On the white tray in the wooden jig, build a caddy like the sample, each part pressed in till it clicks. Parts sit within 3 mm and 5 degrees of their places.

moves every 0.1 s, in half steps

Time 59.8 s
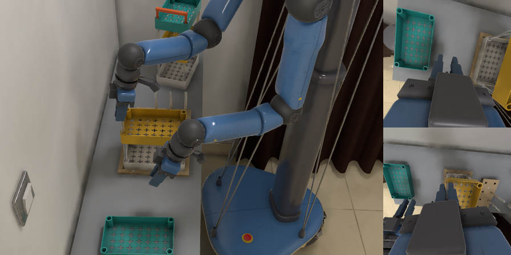C544 R451754523480598495476500597009e518712581 L479778481454589500500500600022e577734518

R502510501
R502510501
R503514503
R503520503
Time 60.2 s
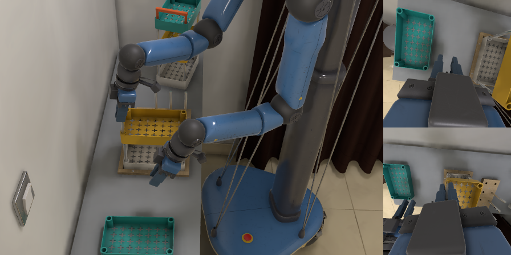C544 R451754523479598494476500597009e518712582 L479778482454589500500500600022e577734518

R503522503
R503526503
R504530505
R506534505
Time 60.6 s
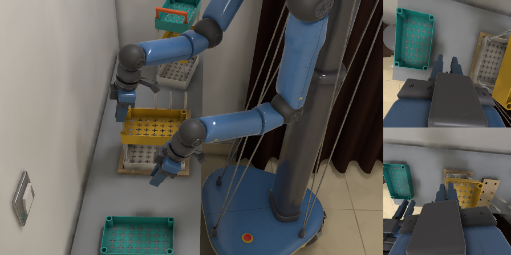C544 R451754523479598494476500597009e518712582 L480778482454589500500500600022e577734518

R506538505502500499500
R498502499
hold
R498502501500500500500 L498500499
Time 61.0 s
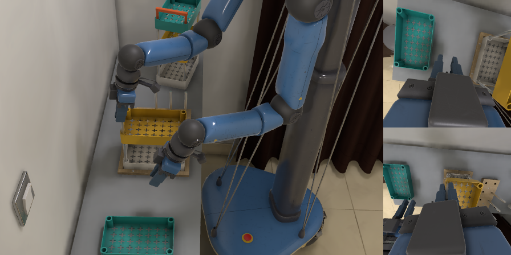C544 R451754523480598495476500597009e518712581 L479779481454589500500500600022e577734518

R502502501
hold
hold
hold
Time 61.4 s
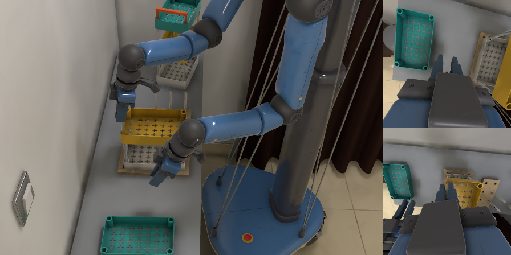C544 R451754523479598495476500597009e518712582 L479778482454589500500500600022e577734518

R500502500500500500513
hold
hold
hold
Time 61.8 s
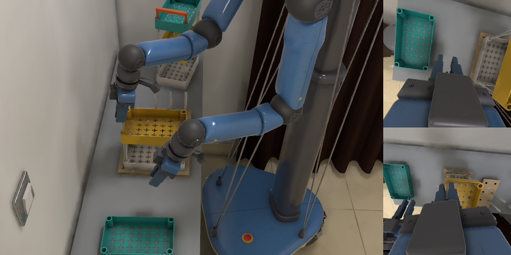C544 R451755523480598495476500597019e518712582 L479778481454589500500500600022e577734518

R500500500
hold
R501490502500500500508
R502472501
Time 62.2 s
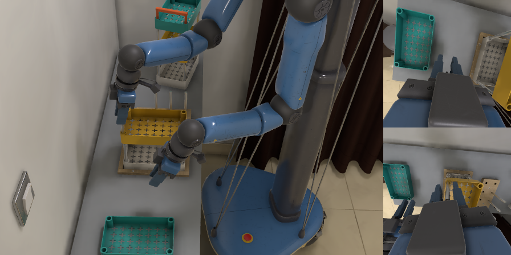C544 R451754523480598495476500597030e518712582 L479778481454589500500500600022e577734518

R502450501500496500500
R505428503501490502500
R514422511499484502500
R530436523499484502500
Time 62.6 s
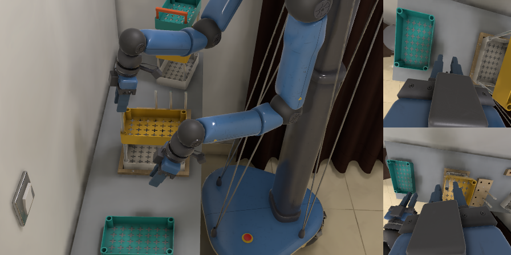C544 R453740524479597493469500595030e518712581 L479778481454589500500500600022e577734518

R545468539499484502500
R561504551499482502500
R568528559499480502500
R568540561499480502500
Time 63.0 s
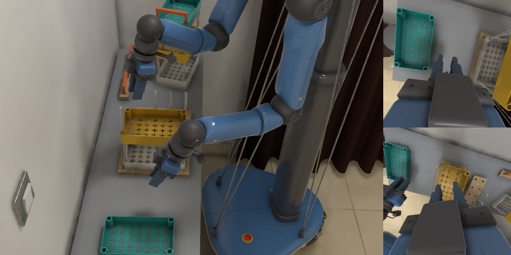C544 R464739534478597488456501590030e527721590 L479778481454589500500500600022e577734518

R564546562498482501500
R562548563498482501500
R560546563499480502500
R557546567499480502500
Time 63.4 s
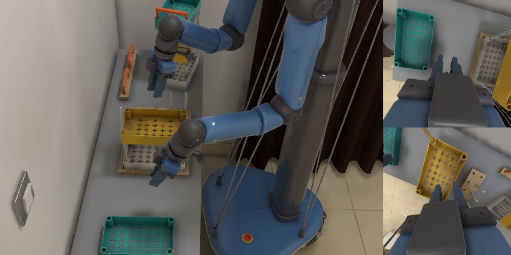C544 R478749548478596484444501583030e542730606 L479778481454589500500500600022e577734518

R554546570499480502500
R551546573499482502500
R547546574499482502500
R545544574499480502500
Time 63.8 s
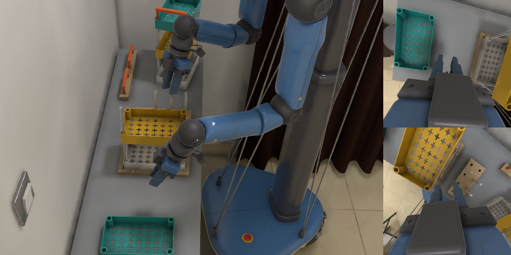C544 R489759564479595479432501573030e559734623 L479778481454589500500500600022e577734518

R543546575499480502500
R539548576499482502500
R536556571499482502500
R530568560499480502500
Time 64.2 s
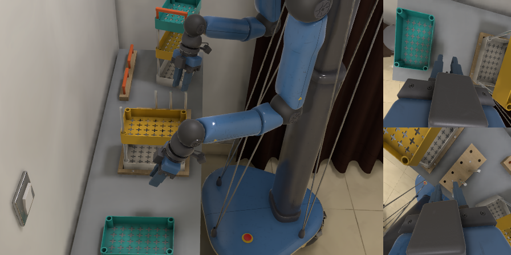C544 R497770581481595474422501562030e577731633 L479778481454589500500500600022e577734518

R524578545499482502500
R514582525499484502500
R505576511501486502500
R504564505
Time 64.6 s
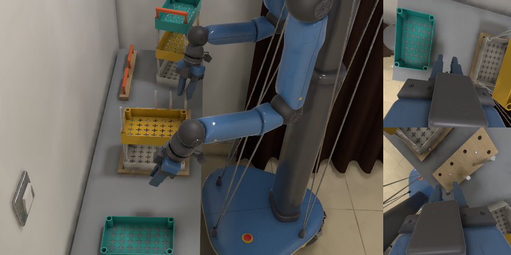C544 R501787587483594471415500552030e585729634 L479778481454589500500500600022e577734518

R501544502
R500520500
R500504500
hold
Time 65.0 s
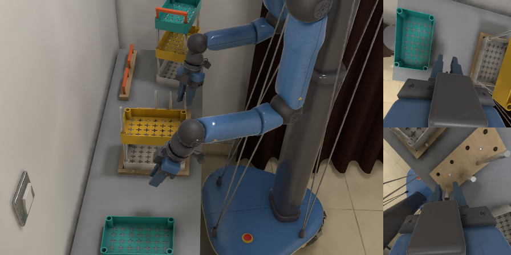C544 R501793588483594471414500551030e585729633 L479778481454589500500500600022e577734518

hold
hold
R500500500500500500470
hold
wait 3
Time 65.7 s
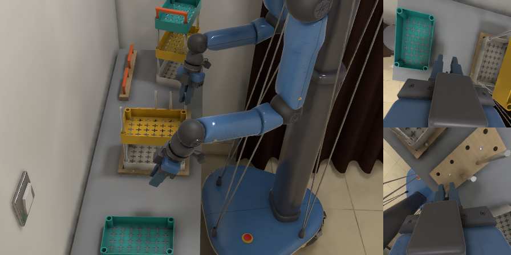C544 R501793588483594471414500551009e585729633 L479778481454589500500500600022e577734518

hold
hold
hold
R500488500
R500464500
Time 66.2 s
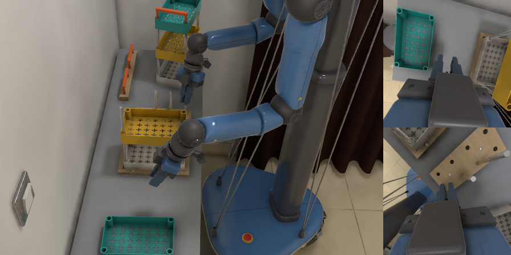C544 R501792588483594471414500551009e585729634 L479778481454589500500500600022e577734518

R503442495
R506426486
R514422469
R524432447
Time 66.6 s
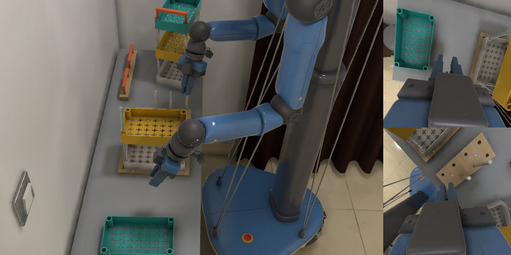C544 R503777584482594472414500552009e585729636 L479778481454589500500500600022e577734518

R529444429498500501500
R531450420
R527454415
R520456413
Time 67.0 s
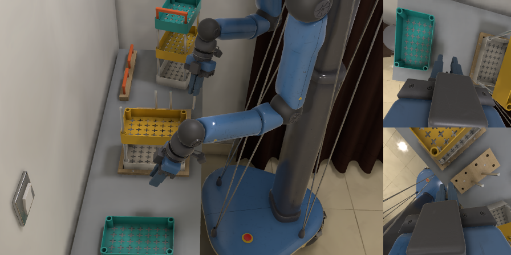C544 R509766568482594471414499552009e575731639 L479778482454589500500500600022e577734518

R512454413
R502454414
R493454412
R485454413
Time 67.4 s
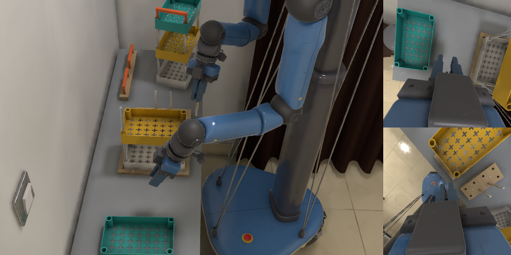C544 R510756549482594471414499552009e561734626 L479778481454589500500500600022e577734518

R477454415
R469454417
R464456421
R460462428
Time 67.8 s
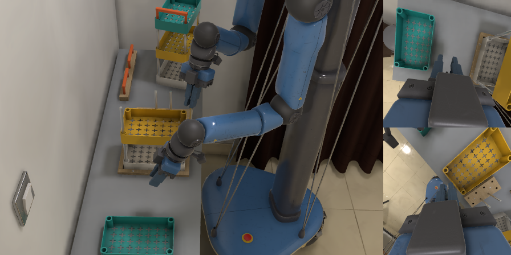C544 R504746530482594471414500552009e550732606 L479778481454589500500500600022e577734518

R466480441
R476510461
R487526479
R496524495
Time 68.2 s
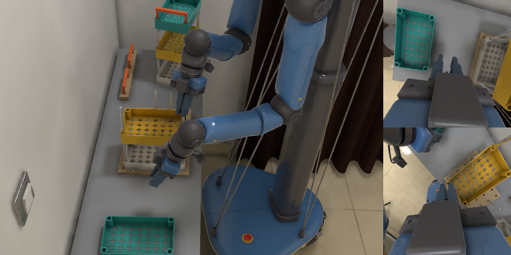C544 R499746520482594471414500552009e545729598 L479779481454589500500500600022e577734518

R501514502
hold
R500500500
hold
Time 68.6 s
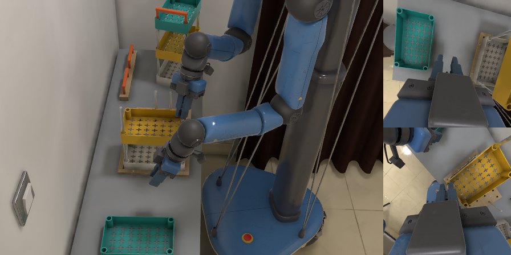C544 R499748521482594471414500552009e545729599 L479778482454589500500500600022e577734518

hold
hold
hold
R502502499
R501506498
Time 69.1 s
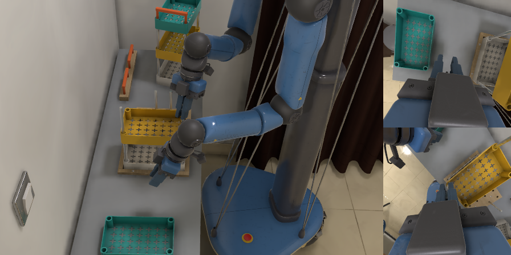C544 R499749520482594471414500552009e545729599 L479778481454589500500500600022e577734518

R499510498
R500510500
R500510500
R500510500
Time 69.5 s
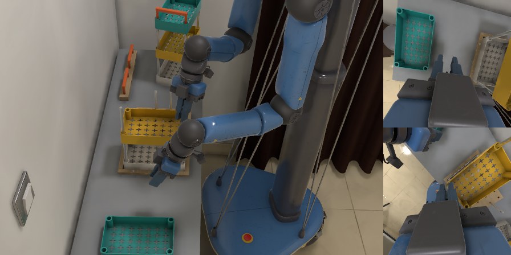C544 R499751520482594471414500552009e546729600 L479778481454589500500500600022e577734518

R501510502
R501510502
R500510500
R500510500
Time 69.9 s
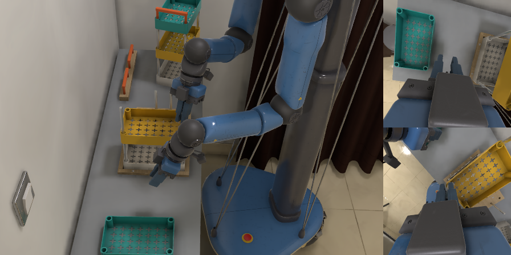C544 R499753520482594471414500552009e546730601 L479778481454589500500500600022e577734518

R500510500
R502510501
R502510501
R503516503500500500500
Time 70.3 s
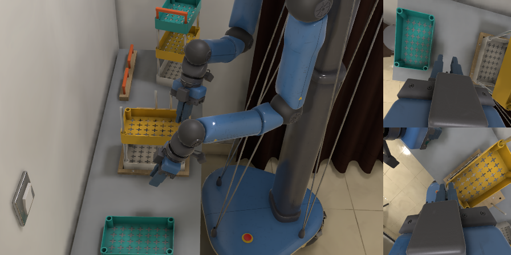C544 R499754520482594471414499552009e547730601 L479778482454589500500500600022e577734518

R501518502
R501522504
R501526504
R501530504
R498500499
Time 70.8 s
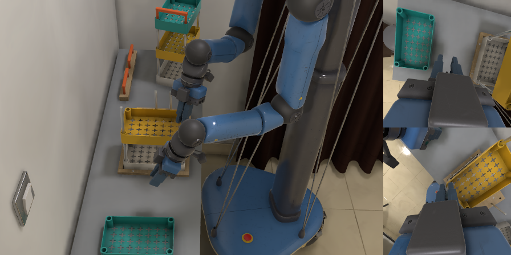C544 R499754520481594471414499552009e547730601 L480778482454589500500500600022e577734518

hold
hold
hold
R501502504
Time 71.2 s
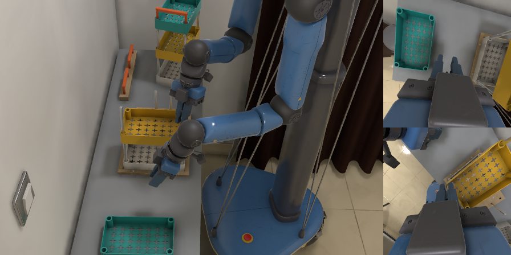C544 R499754520483594471414500552009e546730601 L479779481454589500500500600022e577734518

hold
hold
R500500500500500500500
hold
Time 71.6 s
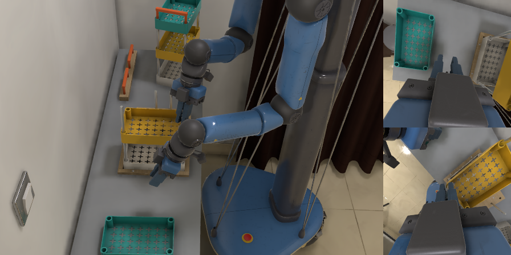C544 R499754520482594471414500551009e546730601 L479778481454589500500500600022e577734518

hold
hold
R500498500498500501513
hold
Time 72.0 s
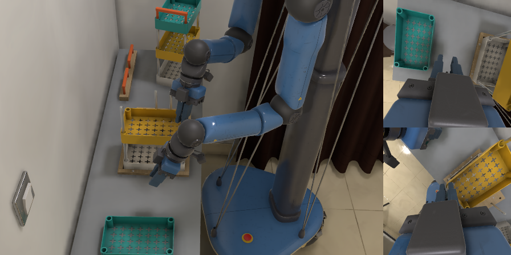C544 R499754520483594471414500551009e546730601 L479778481454589500500500600022e577734518

hold
hold
R500500500
hold
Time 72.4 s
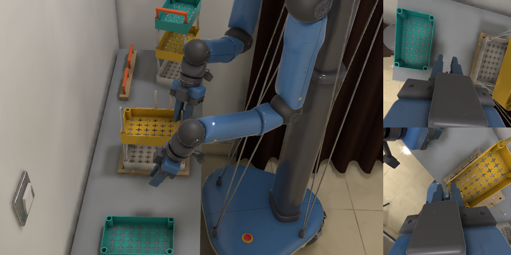C544 R499754520483594471414500551022e546730601 L479778481454589500500500600022e577734518

R500500500500500500508
R500488500501500502500
R501470502
R501444502497502503500
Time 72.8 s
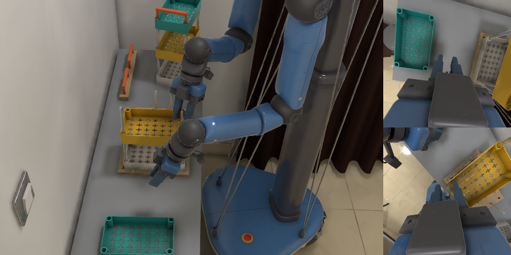C544 R499751520482594471414499551030e546730600 L479778481454589500500500600022e577734518

R498418501492504509500
R493410511491506511500
R487418527492506509500
R477452550492506507500
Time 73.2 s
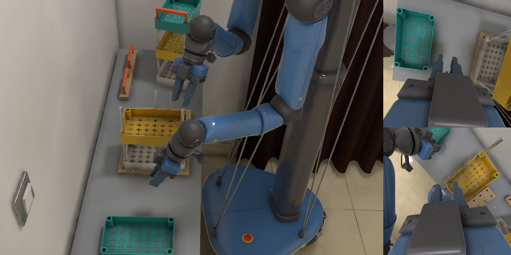C544 R497733523475590466416497555030e544729598 L479778481454589500500500600022e577734518

R470494574492508509500
R466530589494508508500
R465546592495508506500
R466552589495506504500
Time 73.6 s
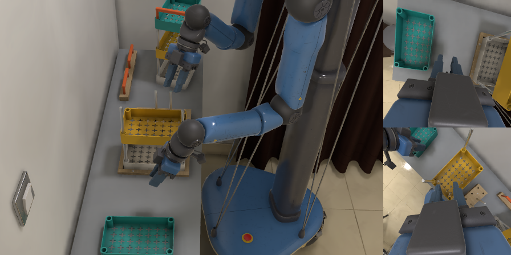C544 R490737541468587463420496560030e550732612 L479778481454589500500500600022e577734518

R468556589496506501500
R468556589500508500500
R468554589502508499500
R468556591503508497500
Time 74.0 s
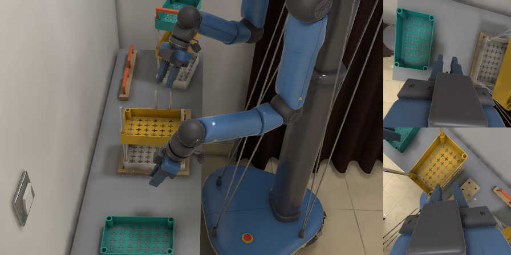C544 R482749560466587463423497563030e560734624 L479778481454589500500500600022e577734518

R468556591507508494500
R470560588508508491500
R472566583509508489500
R477580571511508488500
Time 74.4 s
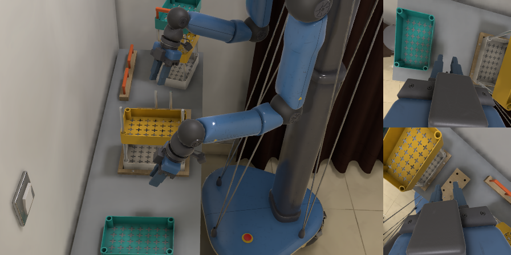C544 R475762580470590469426499568030e564734625 L479778481454589500500500600022e577734518

R483592557513508488500
R490596538513508488500
R496594522511506488500
R498580509508504491500
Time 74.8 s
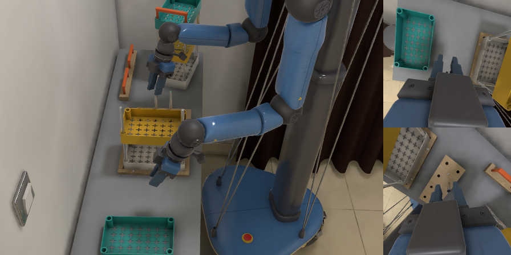C544 R473783589478595478430500571030e562734624 L479778481454589500500500600022e577734518

R501564504
R502540501
R502516499
hold
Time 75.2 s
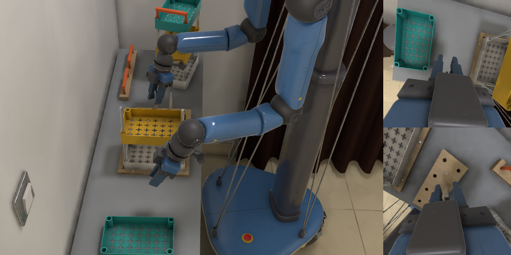C544 R473793589479596480430500572030e562734624 L479778481454589500500500600022e577734518

hold
hold
R500500500500500500470
L500500500
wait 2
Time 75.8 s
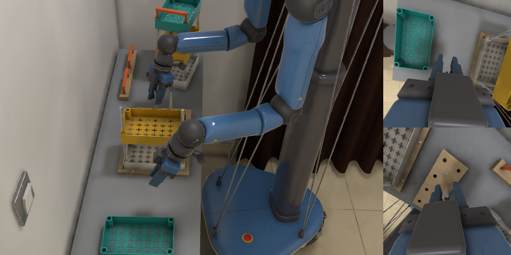C544 R473793589479596480430500572025e562734624 L479779481454589500500500600022e577734518

hold
hold
hold
R500484500
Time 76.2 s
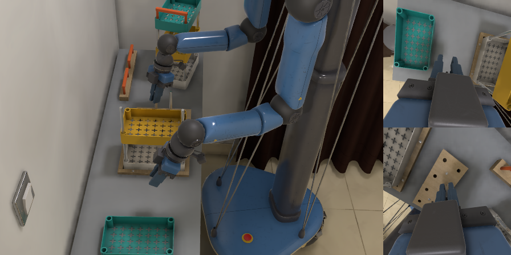C544 R473793589479596480430500572009e562734624 L479779481454589500500500600022e577734518

R500458500
R499436498
R497420497
R492412486
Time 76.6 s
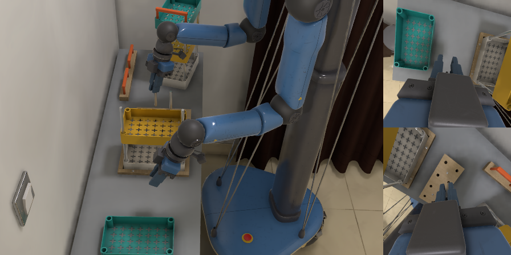C544 R472778588479596480431499572009e561734624 L479778481454589500500500600022e577734518

R486412473501500498500
R477418459
R469428445
R461440432
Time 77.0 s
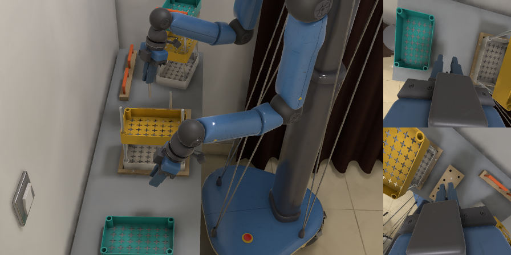C544 R467760578480596481431499572009e550733619 L479778481454589500500500600022e577734518

R460450426
R459454425
R456454423
R457456425
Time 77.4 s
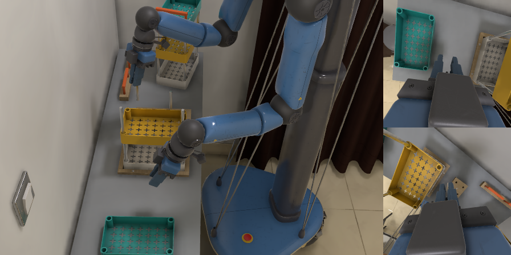C544 R458750561480596481431500572009e534729609 L479778481454589500500500600022e577734518

R460458428500500500500
R468472441
R479494458
R490508480
